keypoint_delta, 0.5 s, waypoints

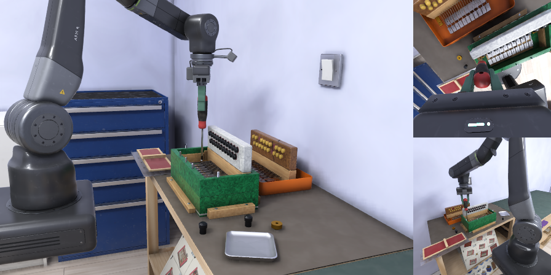R -12 157 1077, 0 100 0, -3 0 -100, 31. Base. Camera 387, 0 23 97, 100 -1 0

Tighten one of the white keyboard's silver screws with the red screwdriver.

R501502502534501468462501532
